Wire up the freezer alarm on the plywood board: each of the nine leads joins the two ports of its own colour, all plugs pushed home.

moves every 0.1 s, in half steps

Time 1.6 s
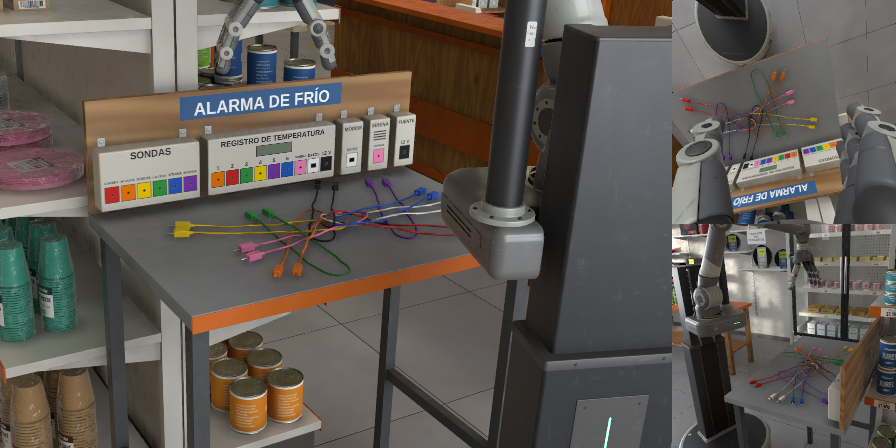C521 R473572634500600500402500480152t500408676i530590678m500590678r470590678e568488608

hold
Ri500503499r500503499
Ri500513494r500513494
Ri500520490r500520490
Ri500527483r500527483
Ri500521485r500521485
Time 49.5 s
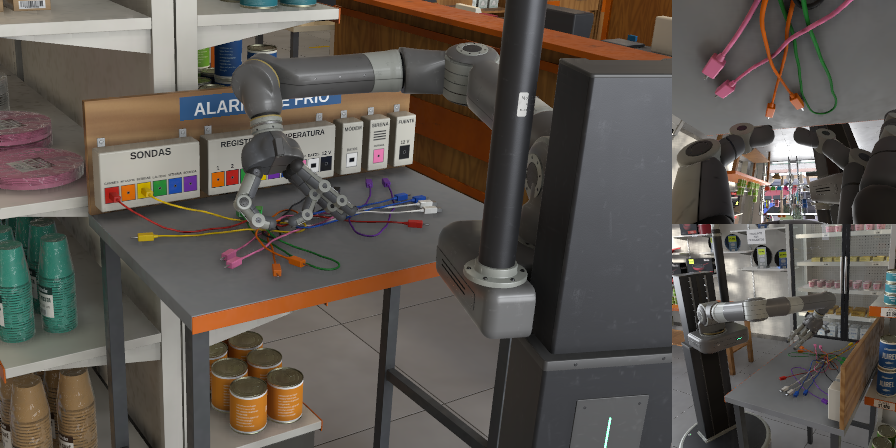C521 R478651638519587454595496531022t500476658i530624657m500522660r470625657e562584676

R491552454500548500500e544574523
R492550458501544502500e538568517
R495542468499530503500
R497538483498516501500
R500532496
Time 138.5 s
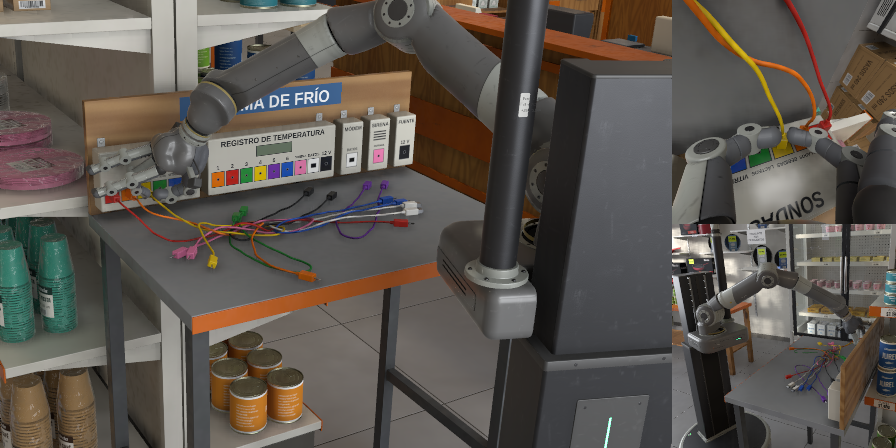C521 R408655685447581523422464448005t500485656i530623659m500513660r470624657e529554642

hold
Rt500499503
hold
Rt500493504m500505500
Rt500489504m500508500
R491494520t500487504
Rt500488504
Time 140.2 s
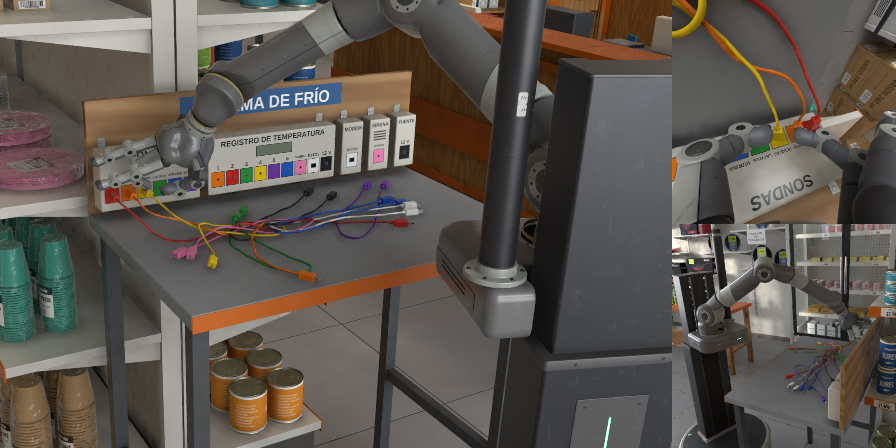C521 R412648680447581524422464448023t500475658i530623659m500521660r470624657e532546638

R559462497506512490500
R578472518507518484500
R590482535509524480500
R596494543510528478500
R598504544509530476500
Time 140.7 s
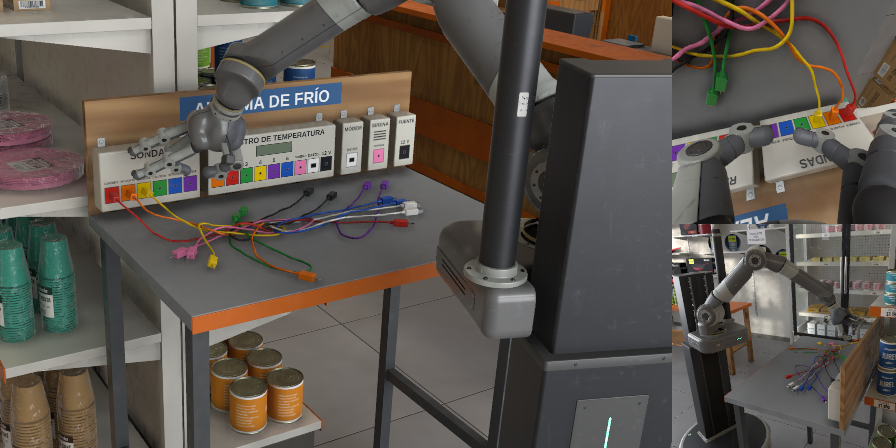C521 R434642686465585539410480462022t500476658i530623659m500521660r470624657e537533626

R590512542507528477500
R575516537507522480500
R555514526505516485500
R534510515504510491500
R516506507501506495500
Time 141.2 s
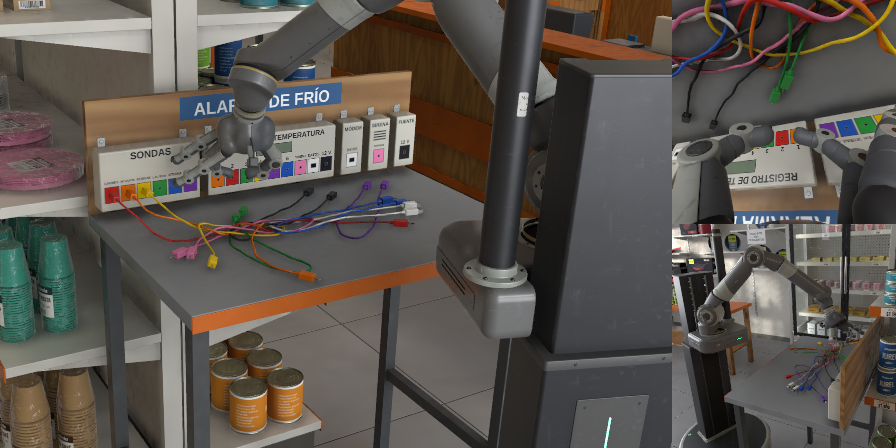C521 R453645695485586548402495478022t500476658i530623659m500521660r470624657e536532623

hold
hold
hold
R500508504
R502522511500498500500e496510516
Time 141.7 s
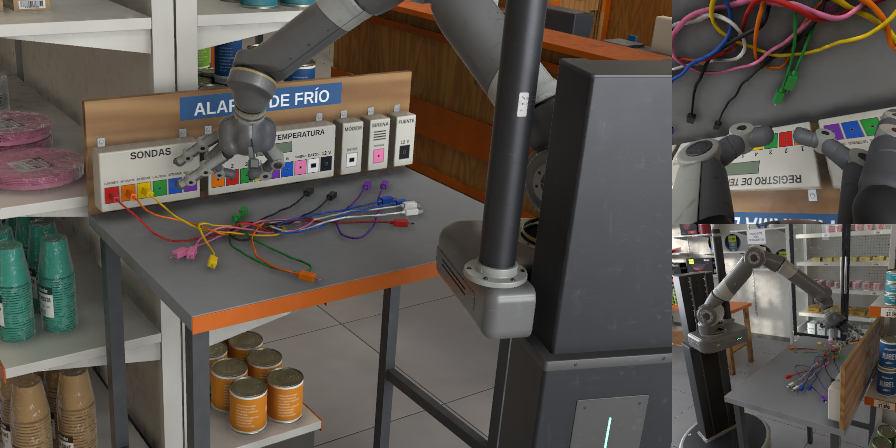C521 R453646695487587548402497480022t500476658i530623659m500521660r470624657e535532623

R501540518500496500500
R503554524500496500500
R502556522500496500500
R503552517
R503542510501498502500
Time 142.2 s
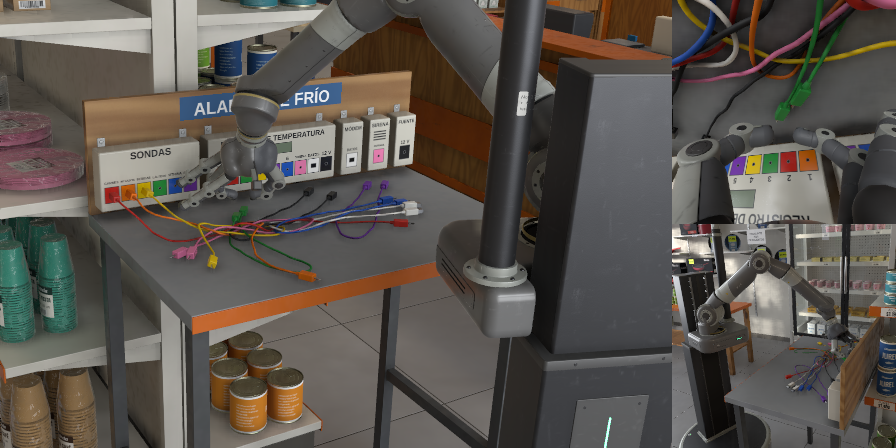C521 R454660701486587548403497477022t500476658i530623659m500521660r470624657e531539629

R500534504
R500526500
R500520500
R499514498
R499512498i500499501
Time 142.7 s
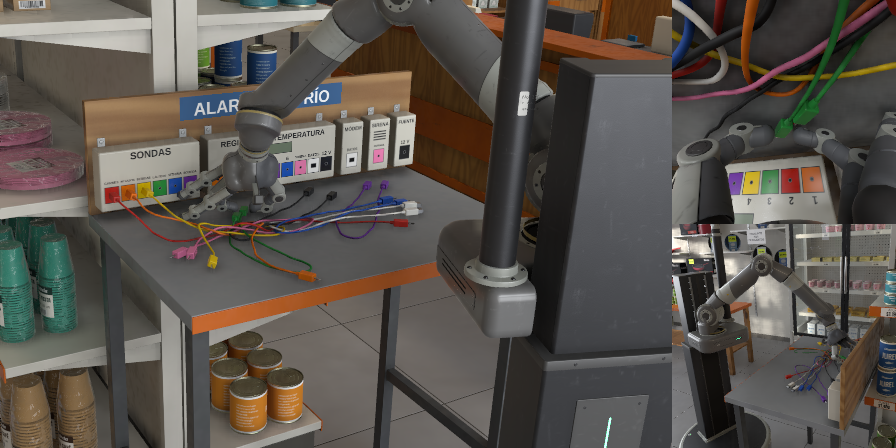C521 R453666701484586548403495476022t500476658i530624657m500521660r470624657e529542630

hold
Ri500499501
hold
Ri500499501
Rt500504500i500499500m500496500
Rt500505500m500495500
Rm500495500
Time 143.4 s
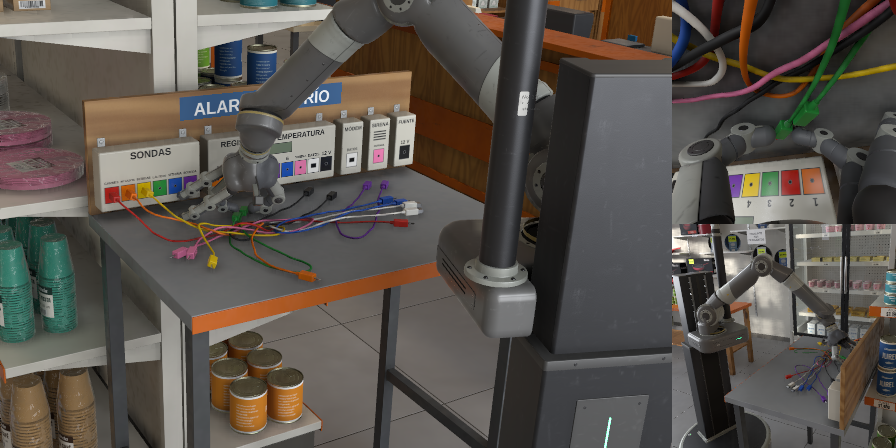C521 R453666701483586547403494476017t500479658i530624657m500519660r470624657e529542630

Rt500504500m500495500
Rt500499500m500499500
Rt500507495i500499501m500486492r500497503
Rt500515490i500496504m500474482r500493506
Rt500521486i500492507m500468476r500493506
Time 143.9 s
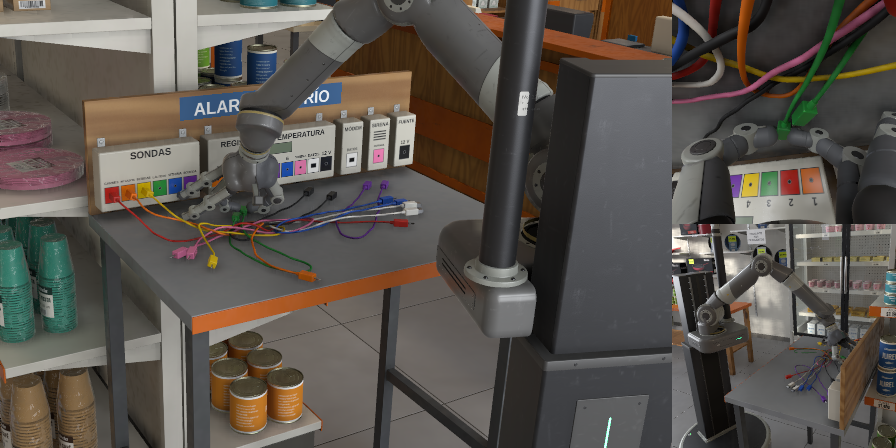C521 R453666701483586547403494476009t500481657i530623658m500514658r470622660e529542630

Ri500489509m500470478r500492506
Rt500522486i500490508m500468477r500492506
Ri500490508r500492506
Rr500492505
Ri500492507r500492505
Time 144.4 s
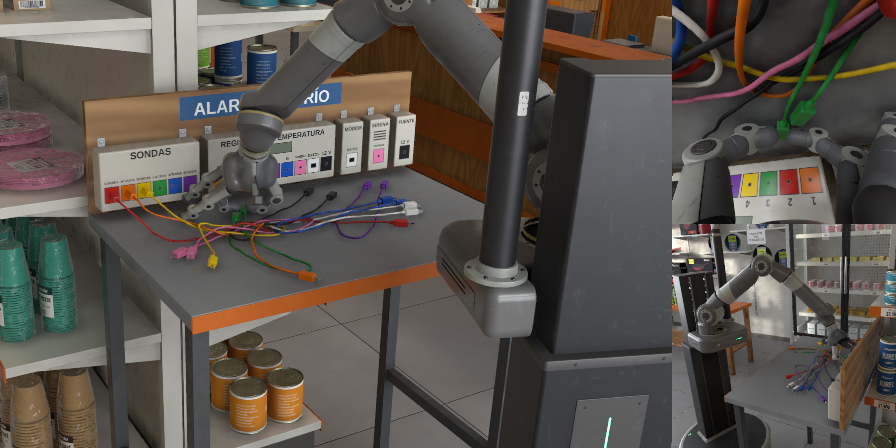C521 R453666701482586547403493476008t500482657i530622659m500514659r470609669e529542630

Rr500492505
Ri500490508r500492504
Ri500503497r500508494
Ri500506494r500520486
Ri500509492r500520486
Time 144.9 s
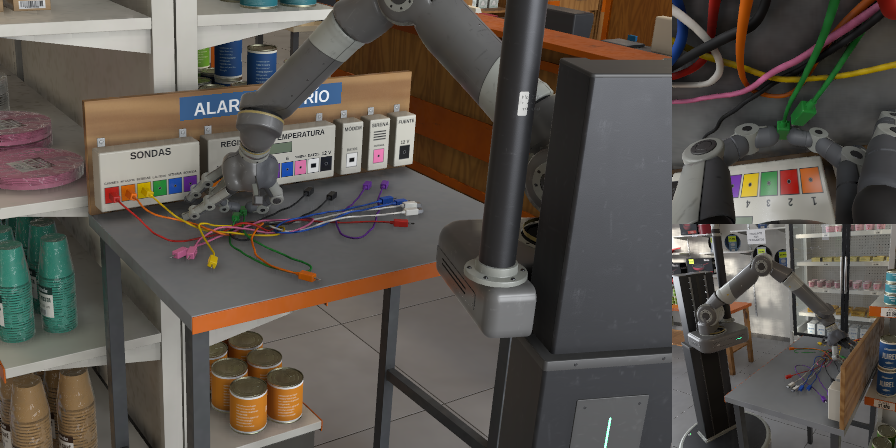C521 R453666701483587547403493476008t500482657i530623658m500514659r470611667e530542630

Ri500508492r500514489
Rr500508493
Ri500502498
Ri500497503r500502498
Ri500492508
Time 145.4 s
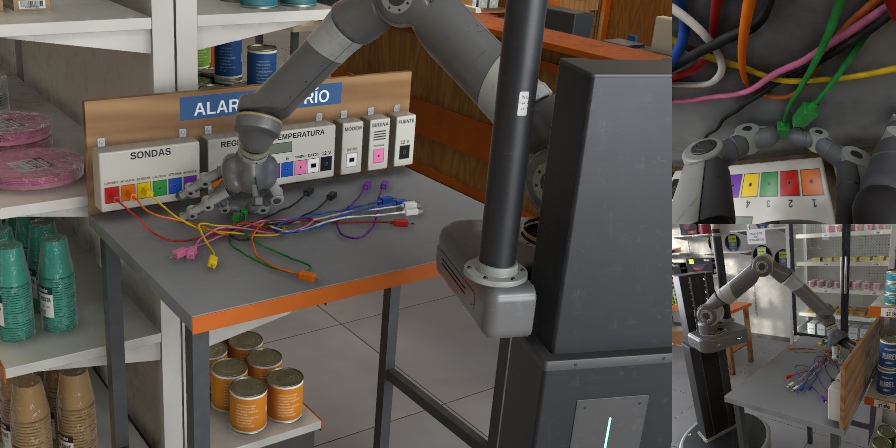C521 R453667701484586548403495476008t500482657i530628654m500514659r470626655e529543630

hold
Ri500495505
Ri500490509
hold
Ri500489509
Ri500489509
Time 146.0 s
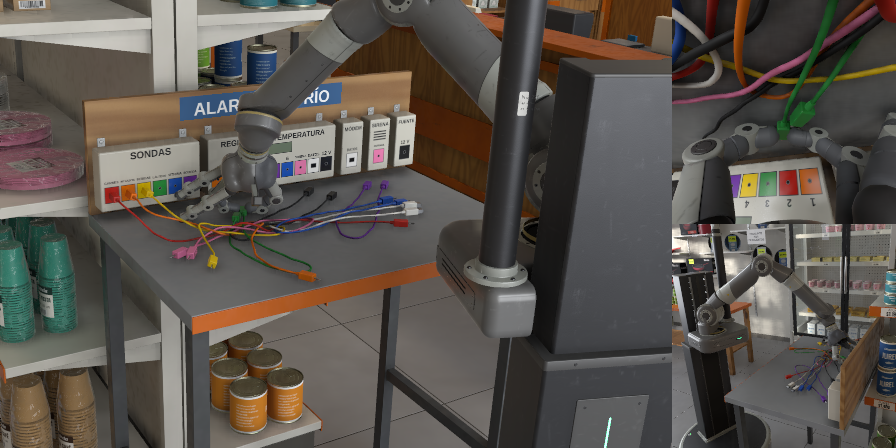C521 R453666701483586547403494476008t500482657i530625657m500514659r470626655e529542630

Ri500490508
hold
hold
R507500503
R509494504
R510484506
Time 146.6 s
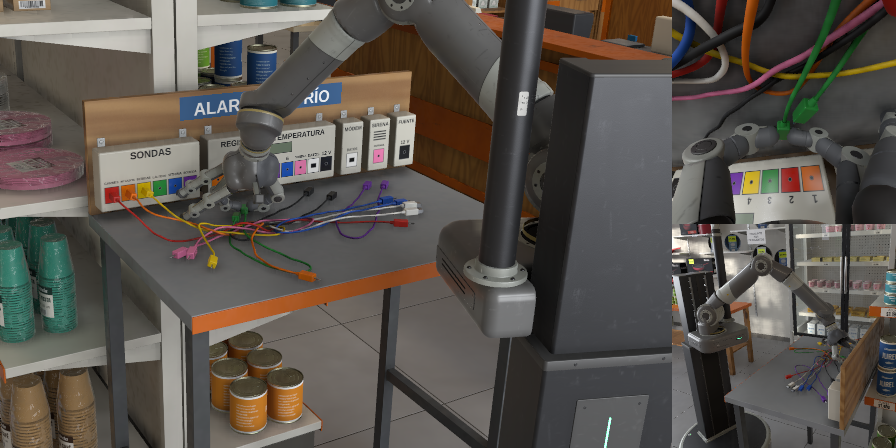C521 R454665702483587547403495476008t500482657i530620661m500514659r470626655e530542630

R513474506i500495505
R511474507i500494505
R508480505i500502499
R504490502i500507495
Ri500509493
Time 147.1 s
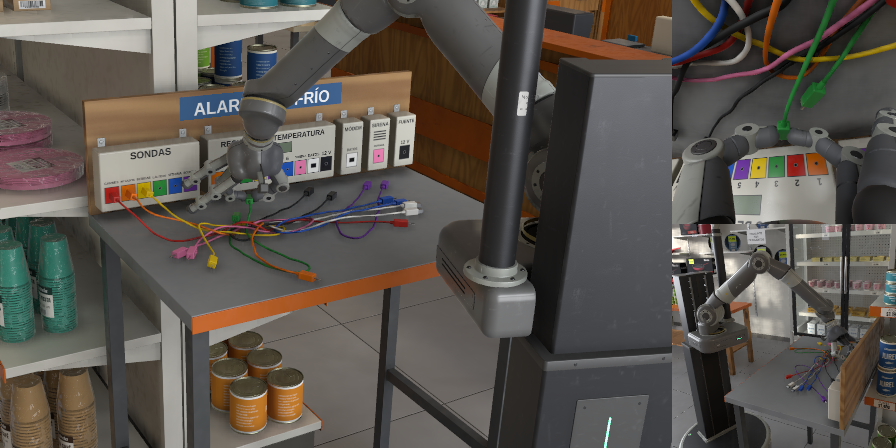C521 R456660703485586548403496476008t500482657i530620661m500514659r470626655e533539630

hold
hold
hold
R514498501500506500500
R531496500500514500500
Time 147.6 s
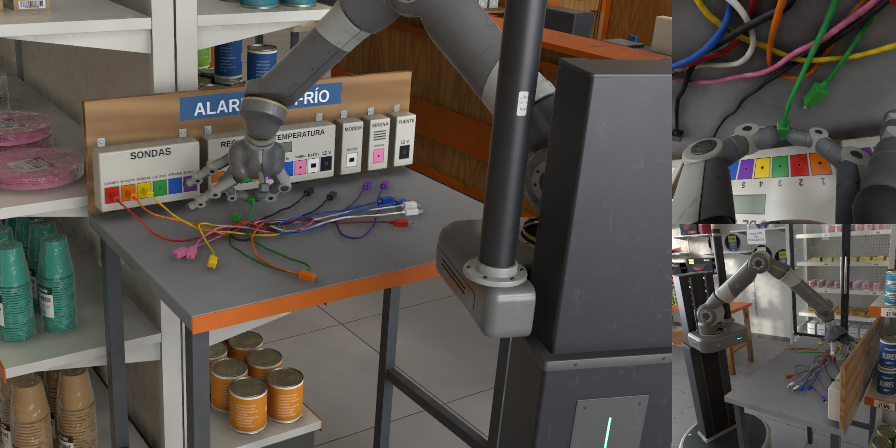C521 R458660703487586548402496480008t500482657i530624658m500514659r470626655e533538629

R548492499500524500500
R564492502500532500500
R569492503499536498500
R573494505499538498500
R576498511499538498500
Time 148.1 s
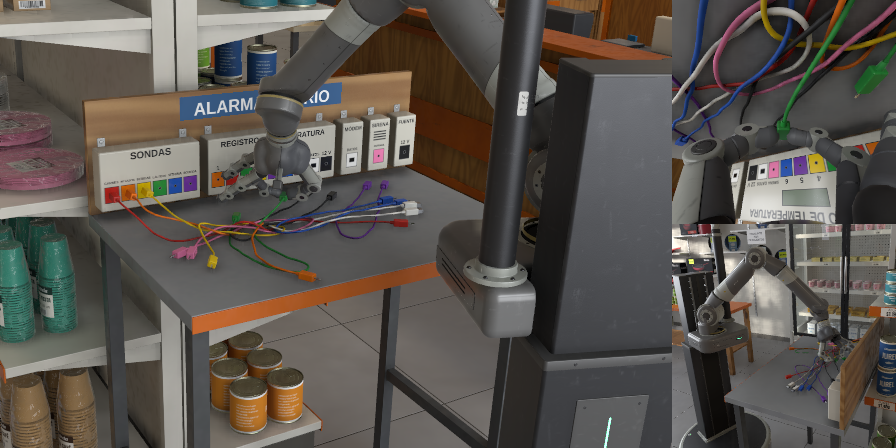C521 R477658704503587550401496512008t500482657i530624658m500514659r470626655e535534625

R572498515500540500500
R571500521500542500500
R570502524499542498500
R567506527499540498500
R561510529501538497500
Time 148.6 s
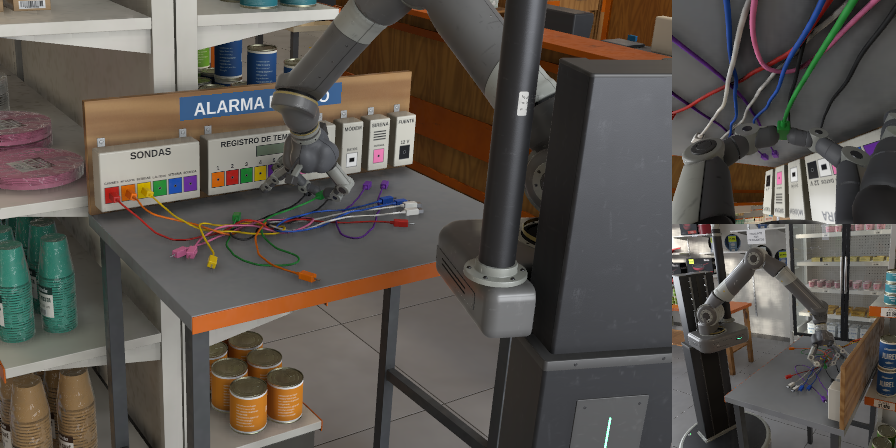C521 R497659711522587545413496549008t500482657i530624658m500514659r470626655e536534627

R544516523502528499500
R526526512500518500500
R513528506
R504528502
R500518500
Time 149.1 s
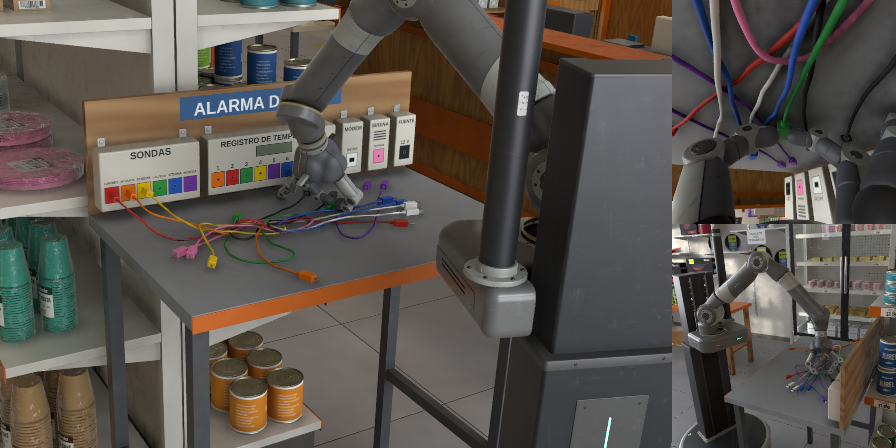C521 R502666713527587542419496559008t500482657i530625657m500514659r470626655e533539631

R499508498
R500506500i500493507
hold
hold
Ri500493507
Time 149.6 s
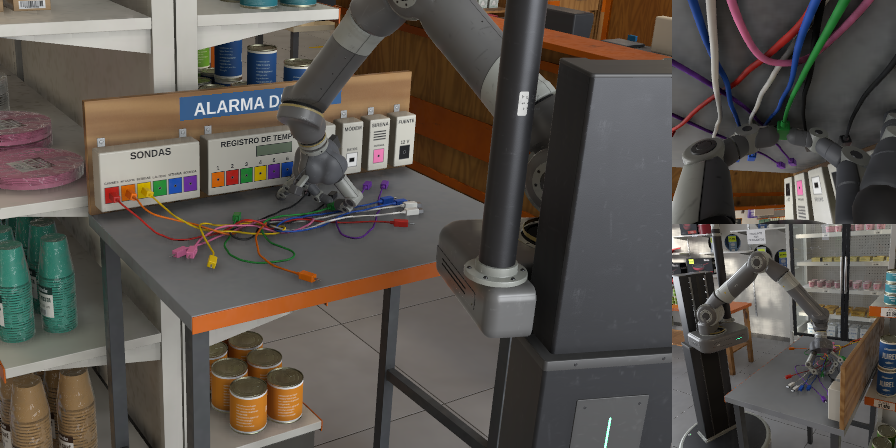C521 R502666713526587543419495559008t500482657i530623658m500514659r470626655e533539631

hold
hold
hold
R502506499
hold
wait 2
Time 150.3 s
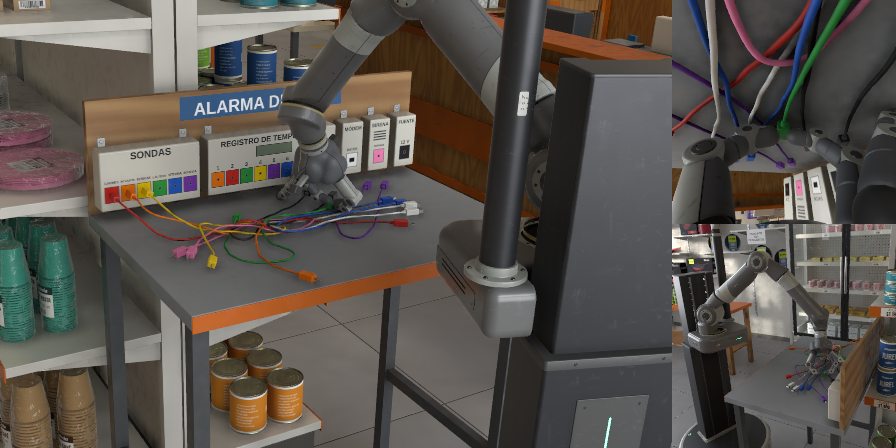C521 R501666713525587543419494559008t500482657i530621660m500514659r470626655e533539630

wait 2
Rt500518489i500504497m500471480r500499502
Rt500493501i500503497m500509501
Rt500492501i500503497m500511501
Rt500491501i500503497m500512501
Ri500504497m500507501
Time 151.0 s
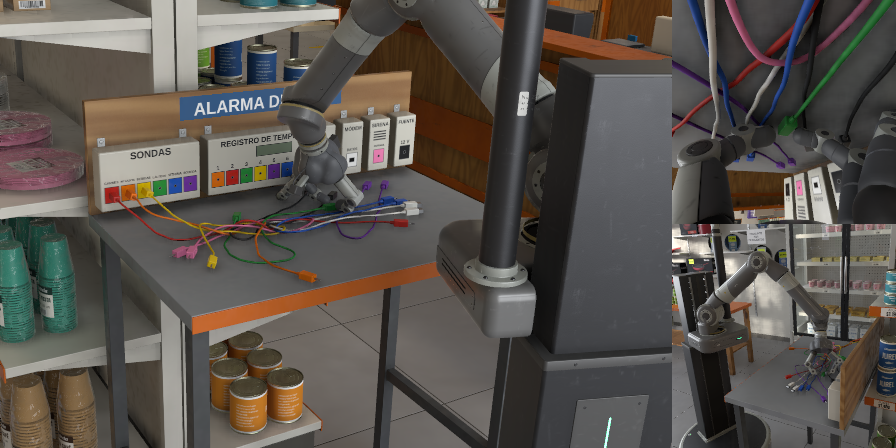C521 R501666713526587543419495559023t500477657i530623659m500523660r470625657e533539631

Rt500495501i500504496m500500501
Ri500504496m500497500
R502502499t500497502i500501498
R502498499
R502492499t500499503i500498501
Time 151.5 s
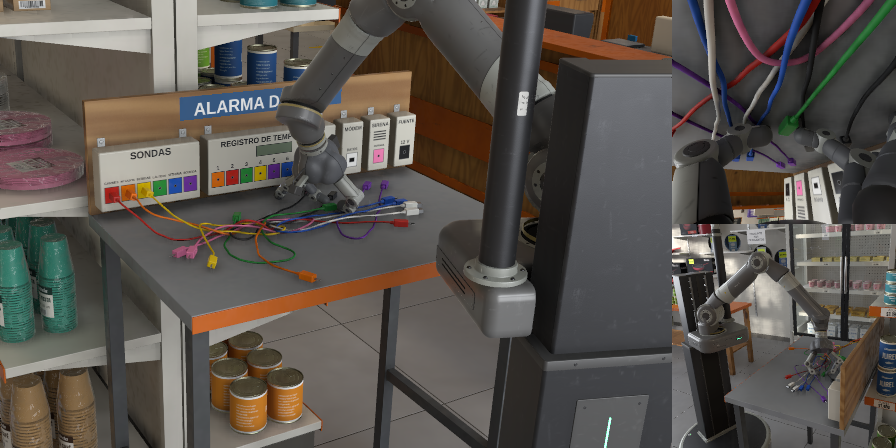C521 R502666713527587542419496559025t500474657i530626655m500522660r470625657e533539631

R502482499i500499502
R499466498i500499502
R497448499t500502499i500499502
R489438490500496500500t500503498
R478432478500492500500
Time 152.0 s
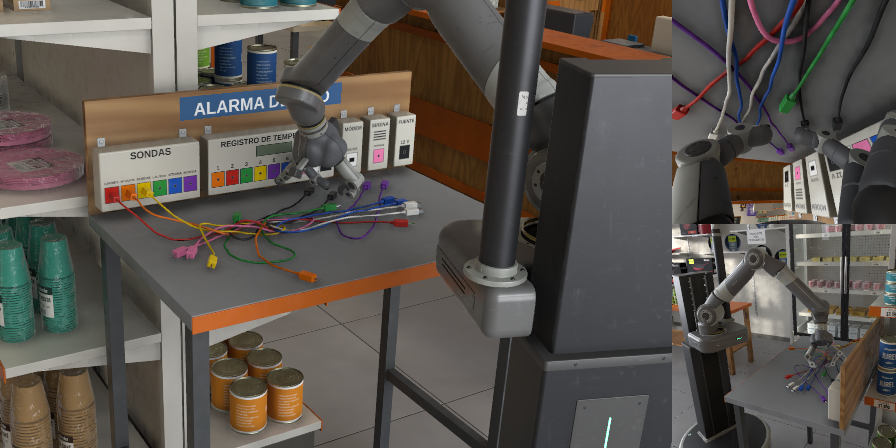C521 R501655712526587543418496558024t500474659i530624658m500522660r470625657e537534627

R457436463500484500500i500501499
R434448448500474500500
R418464440499470498500
R405478438499468498500
R396490443502466499500
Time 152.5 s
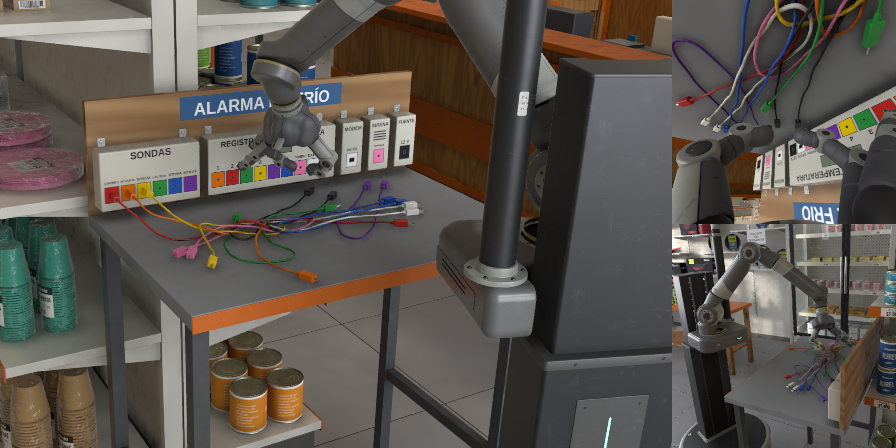C521 R481642698515587547407497536023t500476658i530623658m500522660r470625657e538528618

R394502447500464500500
R397512452500464500500
R404516457501468502500
R426514465501476502500
R452510478500484500500
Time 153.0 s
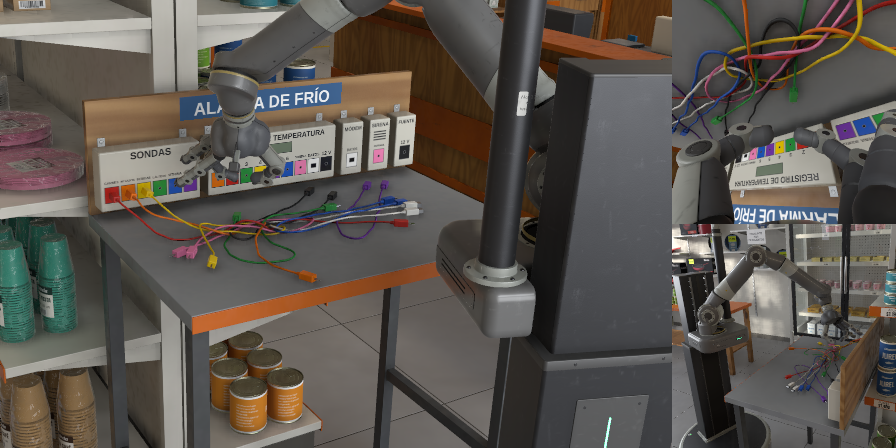C521 R454645685501586551400497507023t500476658i530623658m500522660r470625657e530532615

R475506489498490501500
hold
R500500500
hold
hold
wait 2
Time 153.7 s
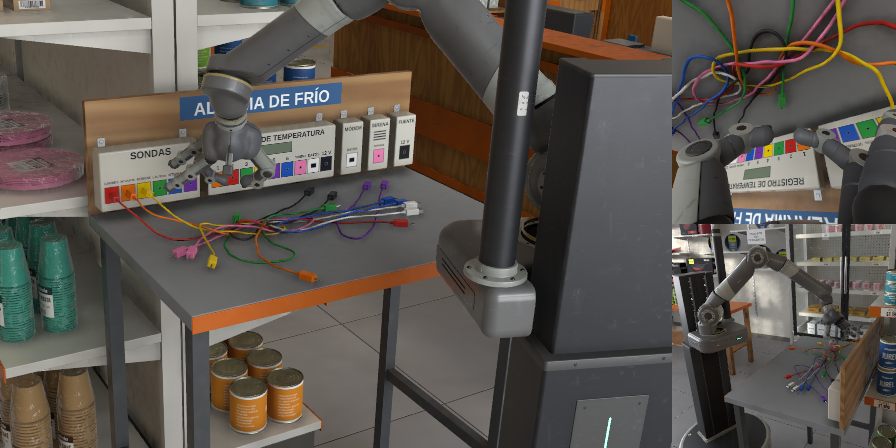C521 R451645684498587550400497502023t500476658i530623658m500522660r470625657e529533615

hold
hold
R503510505
R502522511
R500540516
R501552521
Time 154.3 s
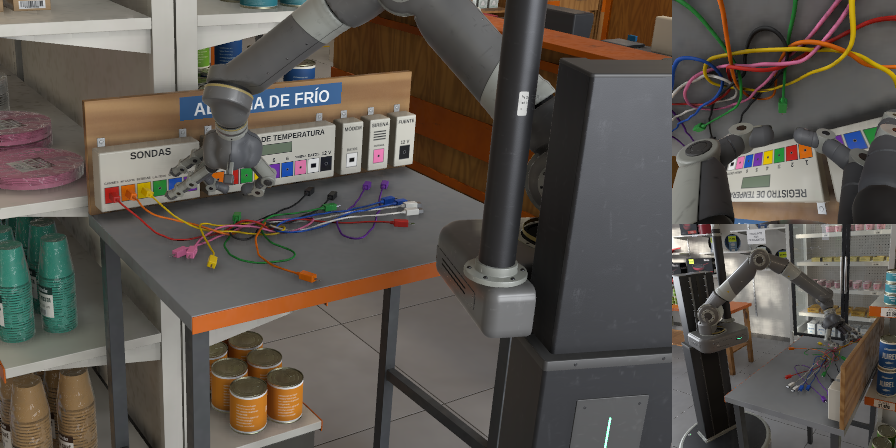C521 R451652686499587550400497502023t500476658i530623658m500522660r470625657e527536617

R502556520
R502552515
R501542509
R500532504
R500526500
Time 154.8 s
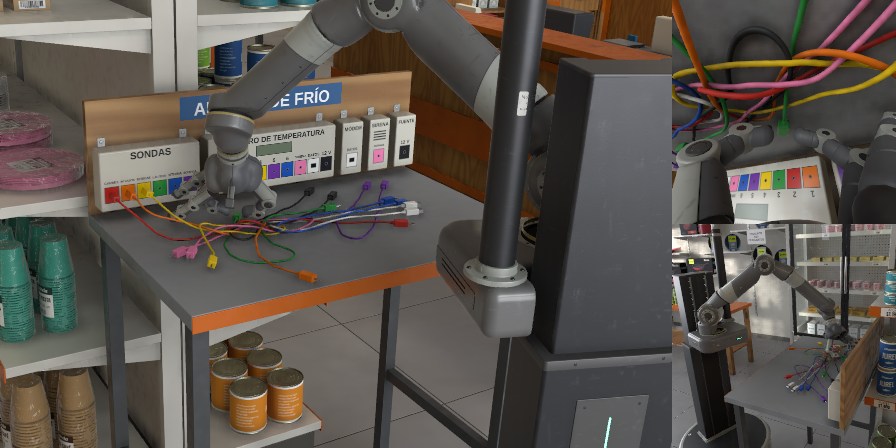C521 R451664689498587550400497502023t500476658i530623658m500522660r470625657e522543620

R500520500
R499514498
R499512498i500502498
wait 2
Rt500504501i500500499m500496500
Rm500495500
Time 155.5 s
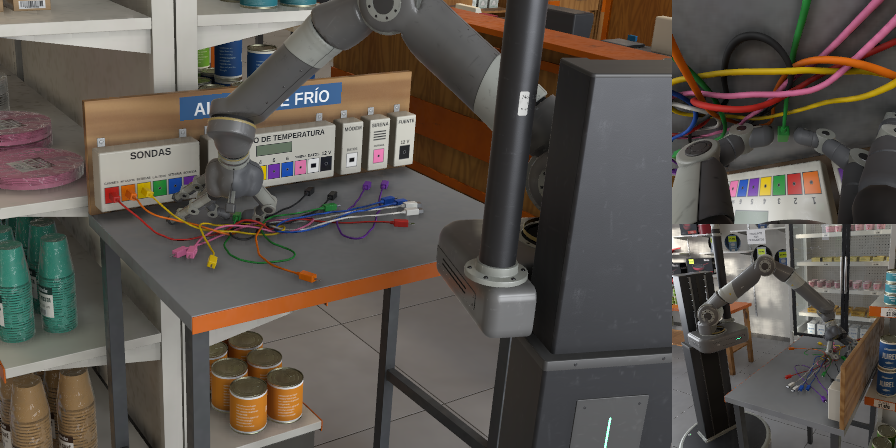C521 R451666689497587550400495502022t500476657i530625657m500521660r470625657e522544621

Rt500499501m500495500
Ri500501499m500495500
Ri500501499m500495500
Ri500501499m500495500
Rm500495500
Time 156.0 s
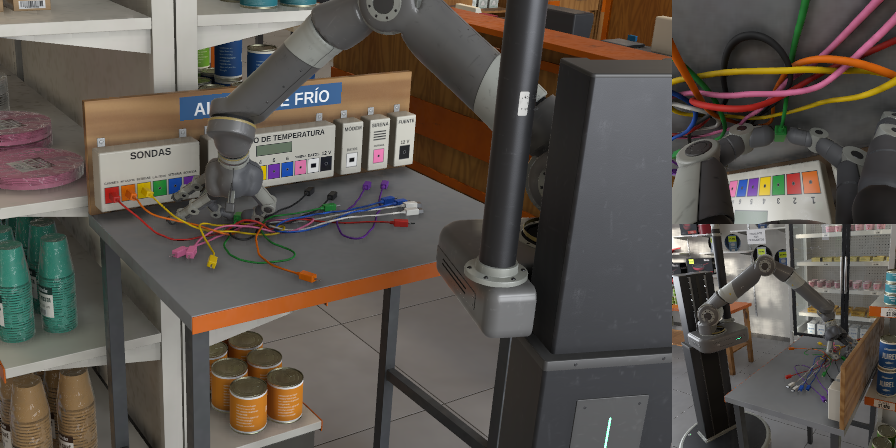C521 R451666689497587550400495502014t500476658i530624658m500513660r470625657e522544621

Rm500495500
Rt500505498m500493496r500499501
Rt500515494i500498502m500480487r500495504
Rt500523488i500494505m500470476r500493506
Rt500525486i500490509m500468474r500493506
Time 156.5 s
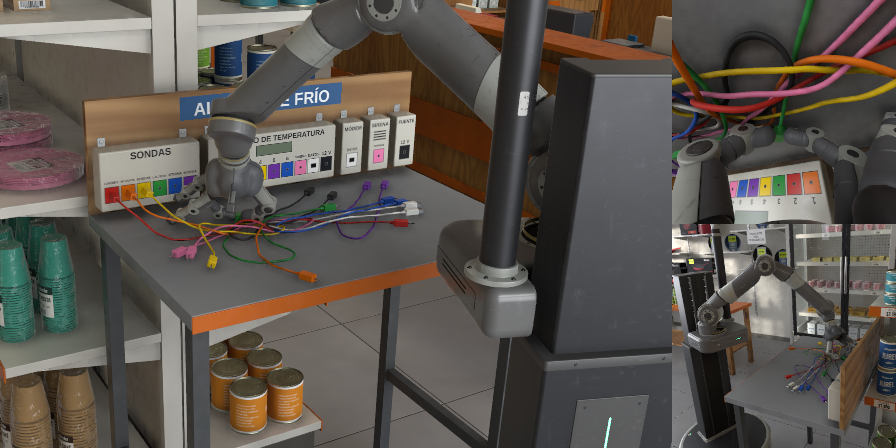C521 R451666689497587550400495502009t500478657i530624657m500510659r470621660e522544621

Ri500491508m500467474r500492506
Rr500492506
Rt500524486i500490508m500466473r500492506
Rr500492505
Rr500492505
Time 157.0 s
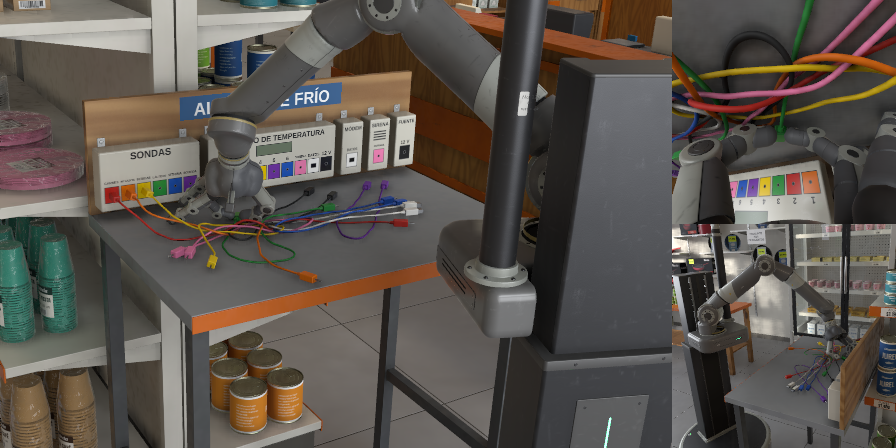C521 R451666689496587550400494502008t500479657i530622659m500511660r470609669e522544621

hold
Ri500491507m500465472r500494503
R502510499501500495500i500504497r500507495
Ri500506494r500519486
Ri500508492r500520486
